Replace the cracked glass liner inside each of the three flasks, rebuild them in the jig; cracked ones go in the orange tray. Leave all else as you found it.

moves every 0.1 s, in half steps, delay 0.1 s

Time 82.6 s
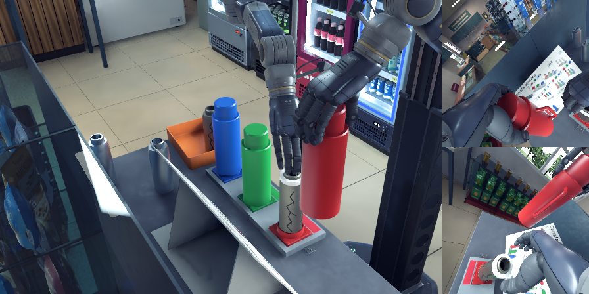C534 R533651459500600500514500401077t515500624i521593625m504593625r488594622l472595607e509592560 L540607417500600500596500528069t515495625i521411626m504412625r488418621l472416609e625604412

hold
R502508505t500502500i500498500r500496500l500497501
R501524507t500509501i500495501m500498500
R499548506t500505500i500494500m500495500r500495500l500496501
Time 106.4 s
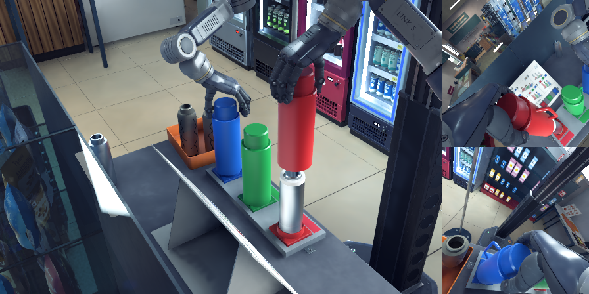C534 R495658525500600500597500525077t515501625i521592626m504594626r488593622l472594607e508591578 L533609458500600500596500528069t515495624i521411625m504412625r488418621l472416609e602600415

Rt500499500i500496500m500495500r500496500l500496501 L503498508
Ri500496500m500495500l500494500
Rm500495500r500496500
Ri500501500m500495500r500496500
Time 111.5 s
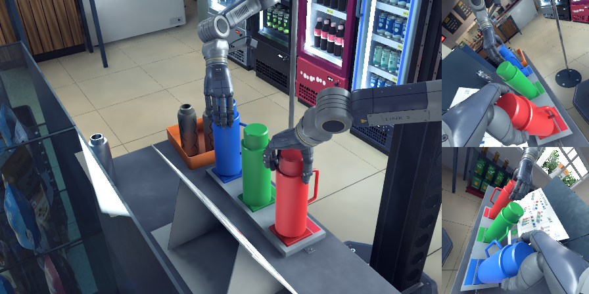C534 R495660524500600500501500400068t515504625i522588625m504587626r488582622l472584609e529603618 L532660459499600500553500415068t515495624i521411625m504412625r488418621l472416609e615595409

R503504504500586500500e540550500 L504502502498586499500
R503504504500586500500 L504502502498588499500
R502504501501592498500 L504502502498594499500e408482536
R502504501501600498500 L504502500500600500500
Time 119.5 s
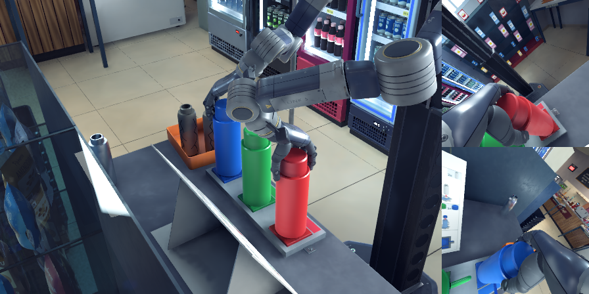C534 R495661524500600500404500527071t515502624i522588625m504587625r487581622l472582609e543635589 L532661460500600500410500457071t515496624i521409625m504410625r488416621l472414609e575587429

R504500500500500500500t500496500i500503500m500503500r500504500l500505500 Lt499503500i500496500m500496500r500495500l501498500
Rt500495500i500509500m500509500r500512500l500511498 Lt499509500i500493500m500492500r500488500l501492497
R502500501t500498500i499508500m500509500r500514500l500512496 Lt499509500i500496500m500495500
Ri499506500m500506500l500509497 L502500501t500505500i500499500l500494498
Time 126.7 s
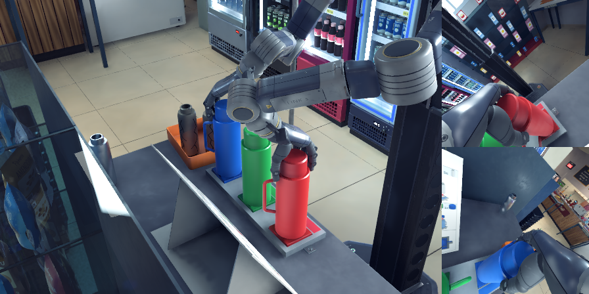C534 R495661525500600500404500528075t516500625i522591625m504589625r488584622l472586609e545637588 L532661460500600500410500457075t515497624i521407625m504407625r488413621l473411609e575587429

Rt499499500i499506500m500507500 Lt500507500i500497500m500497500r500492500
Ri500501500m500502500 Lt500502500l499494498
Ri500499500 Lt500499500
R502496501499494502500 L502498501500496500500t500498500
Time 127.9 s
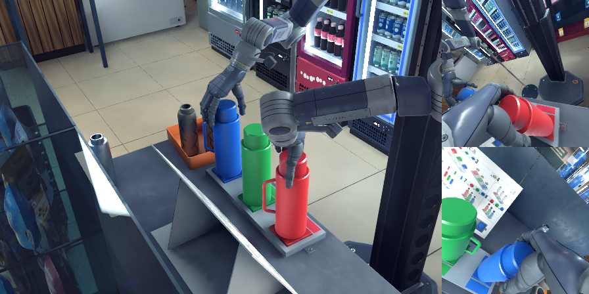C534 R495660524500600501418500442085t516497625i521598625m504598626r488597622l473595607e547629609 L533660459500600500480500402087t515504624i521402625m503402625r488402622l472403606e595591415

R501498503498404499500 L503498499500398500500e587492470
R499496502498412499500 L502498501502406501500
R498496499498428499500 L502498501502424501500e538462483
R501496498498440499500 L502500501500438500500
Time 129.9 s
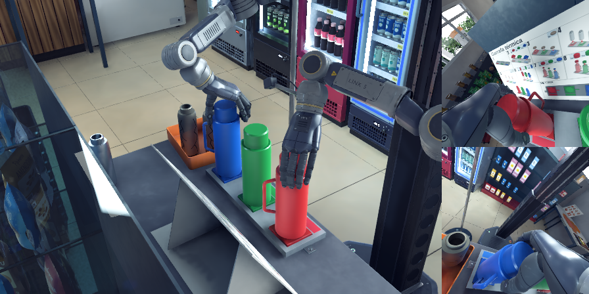C534 R495661525500600500596500526077t515500625i521592625m504593626r488593622l473591609e509596577 L533661460499600500539500592076t515498624i521408625m504407625r488407621l472407608e599621431

Ri500495500m500495500r500495500l499498500 Li500501500m500505500r500505500l500505501
Ri500500501m500495500r500495500l499502498 Lt500492501i500503501m500501500r500504500l500500501
Ri500501500m500495500r500495500 L502500501500514500500t501481500i500508501m500502500e505488487
Rm500495500r500495500 L502500501500536500500t501472498i500513500m500505499
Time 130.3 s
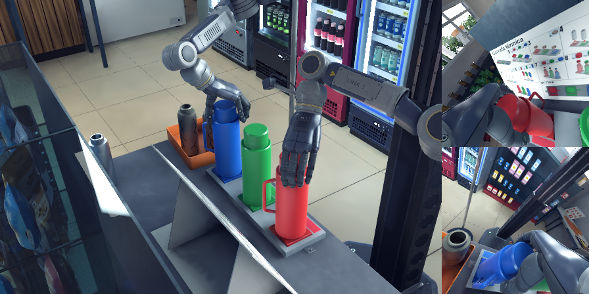C534 R495661525500600500596500528074t515499624i521588625m504587626r488586622l473583611e509596576 L533661460500600500538500592073t515497624i521409625m504411625r488413621l472413609e599621431

R502498501499516502500t500505501i500498500m500499500r500498500e498496508 L501500498500562500500t501473498i500515500m500507500
R502500501499538502500t500516501i500493500m500497499 L501500498500584500500e562456439
R502500501500564500500t501525500i500488500m500495499 L503500499500596500500i499516500m501508500
R502500501500588500500t502524500i499488500m500492499 L502500501500600500500m501508499e566428439
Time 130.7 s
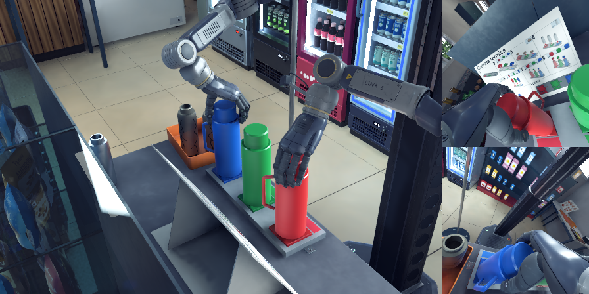C534 R495661525500600500599500514071t515501625i521588626m504587626r488582622l472585609e509596579 L532661460500600500574500567070t515494625i521409625m504410625r488414621l472413610e608615421

R502500501500602500500t502523499i499487500m500490499l500499500 L501500503500600500500
R501500503500604500500r500499500e542536591 L503502504500598500500e524394452
R501500503498590499500 L502502501502584501500
R501500503498568499500i499486499 L502500501502562501500
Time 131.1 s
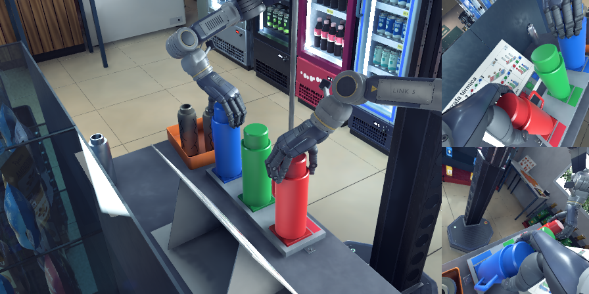C534 R495661524499600500583501444069t515503625i521588626m503587625r488582622l472584609e516604597 L533661460501600499600499497070t515494625i521409625m504410625r488414621l472413610e619596409

R504500502500552500500e530516542 L501500503502550501500
R504500502500548500500 L502500501502546501500
R501500503500548500500 L500500500500546500500
R503500504500548500500 L499500502498546499500e490504502
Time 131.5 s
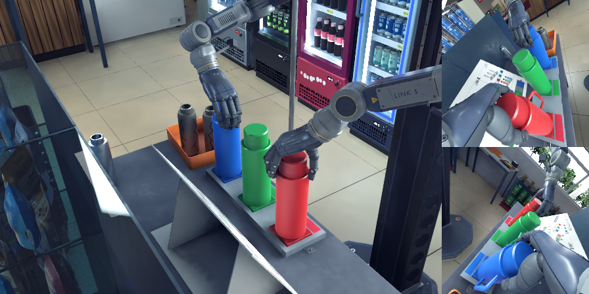C534 R495662524500600500550500413069t515503625i521587625m503586626r488582622l472584609e524608607 L533661459500600500590500456070t515494625i521409625m504410625r488414621l472413610e614577406

R503500504500548500500 L501500503500546500500e514562503
R504500502500548500500 L503500504502546501500e519584507
R504500502500552500500 L503500504502550501500e508586515
R504502502500568500500 L503500504500564500500e483572520
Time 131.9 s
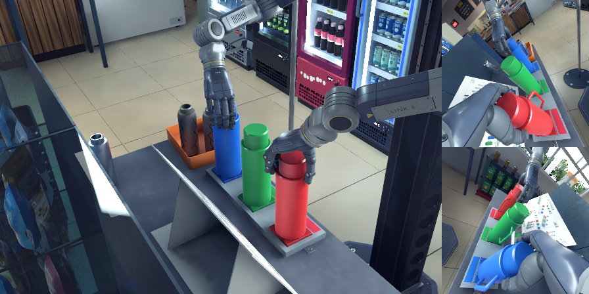C534 R495662524500600500515500401069t515503625i521587625m503586625r488582622l472584609e531612614 L532661459500600500570500428070t515494625i521409625m504410625r488414621l472413610e615585407

R503502504500582500500 L503500504500578500500
R503502504500588500500 L503500504500586500500
R501502503500592500500 L501500503499588502500e419500526
R501502503500596500500 L501502503499590502500t500475498
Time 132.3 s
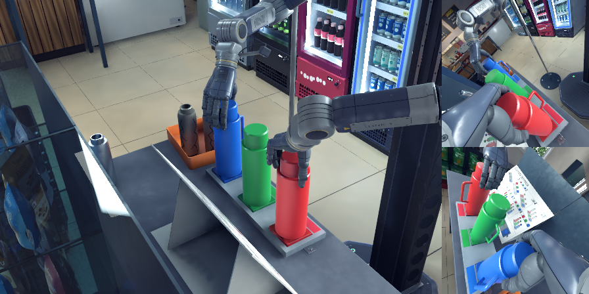C534 R495662524500600500458500409069t515503625i521587625m503586625r488582622l472584609e540617618 L533661459500600500522500402070t515494625i521409625m504410625r488414621l472413610e607595411

R502502501500600500500 L501502503500594500500e406482540
R502502501501604498500 L504502502500598500500
R503502504501606498500 L502502501500600500500e410474553
R504502502502598501500 L502500501500592500500
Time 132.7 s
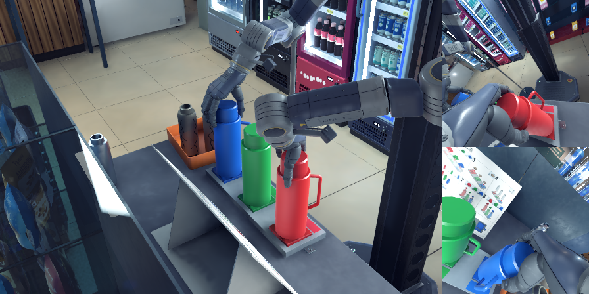C534 R495662524500600499407500462069t515503625i521587625m503586626r488582622l472584609e548632605 L532662459500600500453500412070t515494625i521409625m504410625r488414621l472413610e588592419

R505502503502582501500e478514424 L504500502498578499500e441480546
R505502503500560500500t501513500i500493500m501495499 L504500500498558499500t500486499i500509500m501504500
R506502501500532500500t500501500i500499500m500499500 L504500500500532500500t500499500i500501500m500501500
R506500501503512499500t500499500i500501500m500501500r500502500l500502500 L504500500500514500500t500501500i500499500m500499500r500498500l500499500
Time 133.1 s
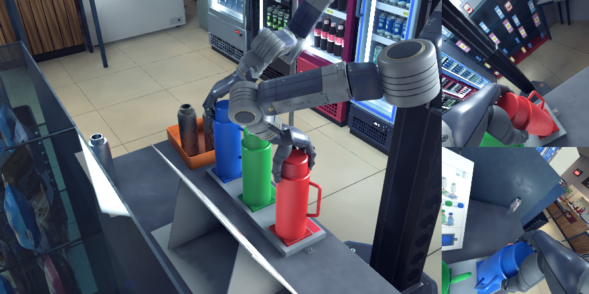C534 R495662525499600499403500523069t515503625i521587625m503586625r488582622l472584609e546637589 L532662460500600500412500453070t514494625i521409625m504410625r488414621l472413610e575587428

R504500500503504499500t500498500i500503500m500503500r500503500l500503500 Lt500502500i500497500m500497500r500497500l500497499
Rt500497500i500504500m500504500r500505500 Lt500502500i500496500m500495500r500495500l500496499
Rt500494500i499508500m500509500r500509500l501505500 Lt500507500i500493500m500493500r500490500l500492497
Rt500496500i499508500m500508500r500513500l500510497 Lt500507500i500497500m500496500r500491500l500492497
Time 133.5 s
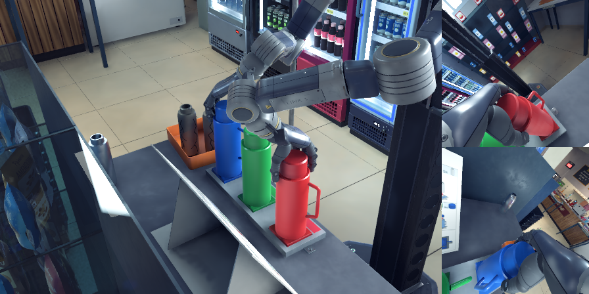C534 R495662525500600500404500529075t514500625i521591625m504590625r488585622l472587609e545637588 L532662460500600500409500459077t515498624i521406625m504407625r488412622l472411609e574587429

Rt501499500l500508498 Lm500498500
Rt501501500i500501500l500506497 Lt500501500i500501500l500497499
Ri500499500 Lr500499500
Rl500502499
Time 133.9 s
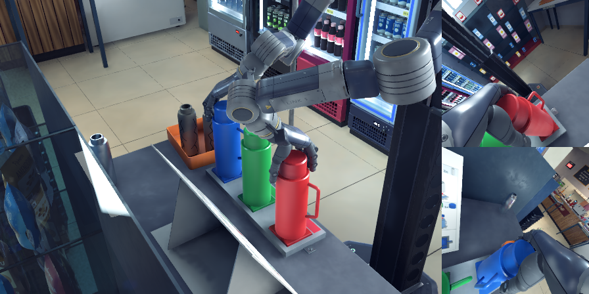C534 R495662525500600500404500529086t515497625i521599625m503598625r488597622l472596607e545637587 L532662460500600500409500459087t514505624i521403625m504403625r488403622l472403606e574587429

R502496501500490500500t500499500i500499500 L503496499500490500500
R502490501500476500500l500499501 L503490499500474500500
R504490502500450500500l500500501e513494545 L504490502500448500500e529502474
R504494502500420500500e520488571 L504494502500418500500e551508456
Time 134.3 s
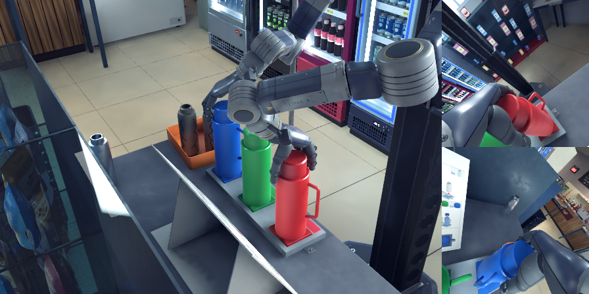C534 R495661524500600500402500520086t515496625i521597625m503598625r488597622l472598606e546637589 L532661459500600500413500450086t514504624i521403625m504403625r488402622l473403606e576588428

R504498502500406500500 L504498500500400500500
R504498502500402500500e500460585 L503498499500396500500e587520448
R502498501498400499500 L502498501500396500500
R502500501498400499500 L502500501500396500500e595510458
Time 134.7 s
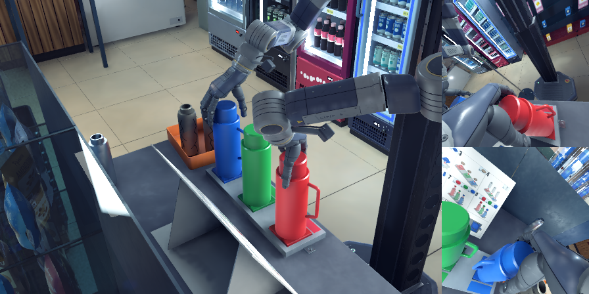C534 R496661524500600501411500455086t515496625i521597625m503598625r488597622l473596606e548631606 L533660460500600500466500406086t514504624i521403625m504403625r488402622l473403606e591591417

R501500503498402499500 L502500501499396502500
R499498502500404500500 L503498499499398502500e582488472
R498496499498416499500 L502498501502412501500e557474480
R499496497498434499500 L502498501502430501500e525456486
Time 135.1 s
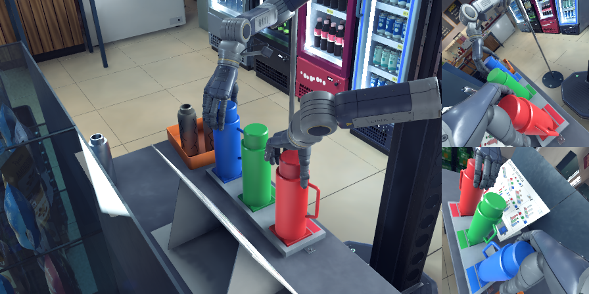C534 R496661525500600501466501406086t515496625i521597625m503598625r488597622l473596606e538615618 L532660459500600499544499410086t514504624i521403625m504403625r488402622l473403606e611591409

R501498498497444501500 L502500501500442500500e506442488
R502498501497448501500 L502500501500446500500e497448492
R502498501500450500500 L503498504502448501500e505488498
R502498501500450500500 L503498504502448501500e520530501
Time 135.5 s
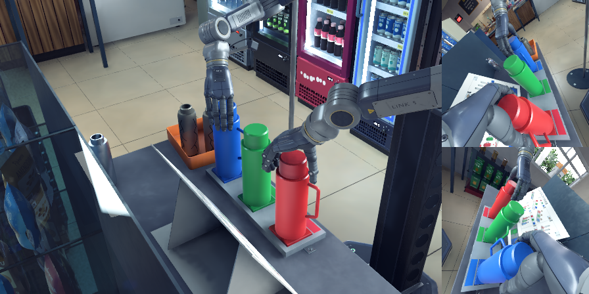C534 R495661525500600500511500401086t515496625i521597625m503598625r488597622l473596606e531610615 L533661459500600499580499440086t514504624i521403625m504403625r488402622l473403606e614580406

R502498501500450500500 L504500502500446500500
R503500499502450501500 L503500499500446500500
R503500499502438501500 L501500498500434500500
R502500501500418500500 L500498500498412499500
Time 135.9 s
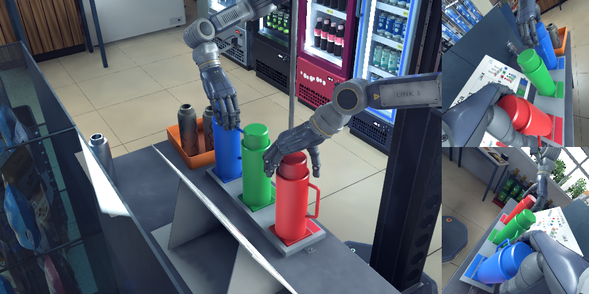C534 R495661524500600500548500412086t515496625i521597625m503598625r488597622l473596606e524607608 L533661460500600500597500476086t514504624i521403625m504403625r488402622l473403606e619589407

R502498501500406500500e446466417 L498498499497398501500e469608552
R502500501500402500500 L498498499497394501500
R502500501500400500500e459462408 L502500501498394499500e421568563
R502500501500400500500i500499500m501499500r500499500l500499501 L504500502498394499500t501499500i500501500m500501500r500501500l500501501e409546564
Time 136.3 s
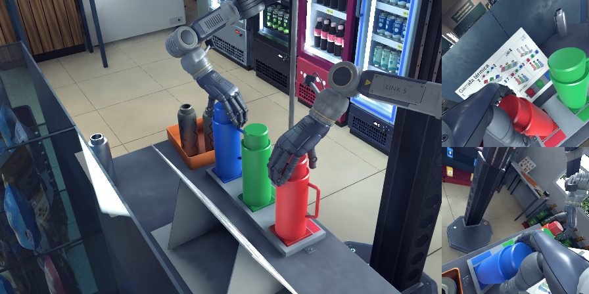C534 R495661525500600500593500462086t515496625i521597625m503598625r488597622l473596606e513601592 L532660459500600501588500547086t514504624i521403625m504403625r488402622l473403606e614612418

R502500501499418502500t500504500i500495500m501495500r500495500l500495502 L504504502498412499500t501495500i500505500m500505500r500505500l500505502
R504506502499444502500m500495500l500496502 L505508503498442499500l500504502e452522543
R504506502502470501500i500495500m500495500r500495500l500498501 L505508503498470499500t500495500i500505500m500505500r500505500l500502501
R502502501502488501500t500503500i500495500m500495500r500495500l500493501 L504502502498488499500t500495500i500505500m500505500r500505500l500507501
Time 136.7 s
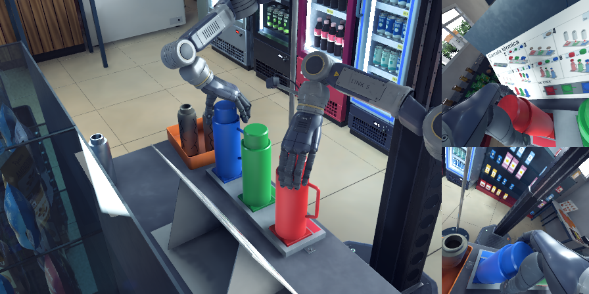C534 R495662525500600499597500522079t515499625i521593625m504594625r488594622l473593608e509596578 L532661459499600500542500591078t515500624i521407625m504407625r488406622l472407608e600620430

Rt500503500i500495500m500495500r500495500l500495501 L502500501t500495500i500505500m500505500r500505500l500505501
R504498500t500503500i501495500m500495500r500495500l500494501 Lt500495500i500499500m500505500r500505500l500505501
Rt500498500i501500500m500495500r500495500l500495500 Lt500488501i500506501m500503500r500505500l500501500
Rm500495500r500495500 Lt502467497i499517500m501508499
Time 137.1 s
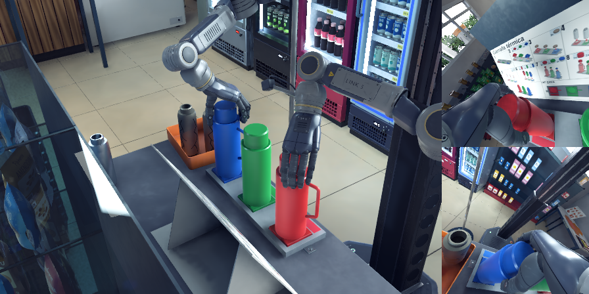C534 R495662525500600500596500528072t515501625i521589625m504588625r488588622l473587609e509595576 L533662459500600499537501593072t515497624i521410625m504411625r488412622l473413609e598621431

Rt500502500i500498500m500500499l500500499 Lt504449488i499529497m501514498
Rt501525500i499487500m500495499l500502500 Lt504446485i499531496m501516498l500499500
Rt502545494i499476498m500489498 Li499532495m500518497r500501500l500501500
R502500501500506500500t503556487i499470496m500484497 L501500498500506500500t504448484i499533495l500501500
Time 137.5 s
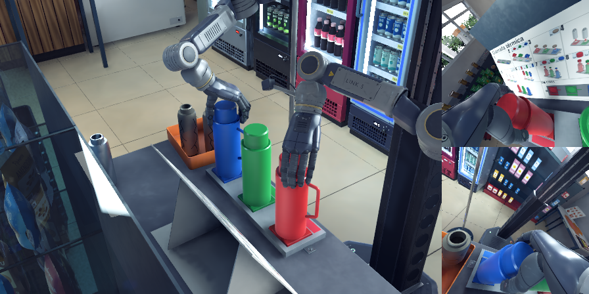C534 R495662525500600500596500527070t516501625i521588625m504587625r488583622l473584609e509595576 L533662460500600500537500593068t515492625i521410626m504410625r488415622l473414609e598621431

R502500501500526500500m500483497 L503500499500526500500t505448484m501519497
R504500500500550500500t504553486i499468495m501481497r500498500l500498500 L503500499500550500500
R504500500500574500500e513520554 L503500499500576500500e556462443
R504500500498588499500t505552486l500499500 L502500501502594501500
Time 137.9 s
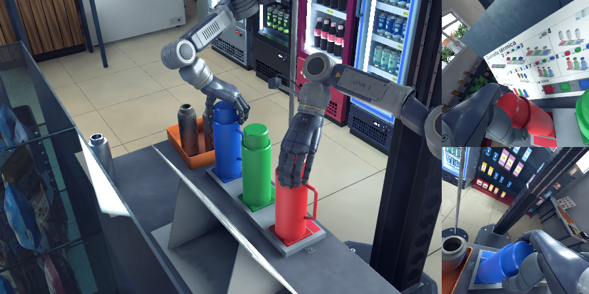C534 R495662525500600500600500508067t514505625i522588625m504587625r488583622l473584609e510597580 L532662460500600500555500583068t515492625i521409625m503410625r488416622l473415609e603619427

R504500500498594499500e533530582 L502500501502602501500e572430433
R502500501500596500500 L502502501500604500500
R502502501500596500500 L504502502500602500500e533398447
R502500501498590499500e551530573 L503502504502594501500
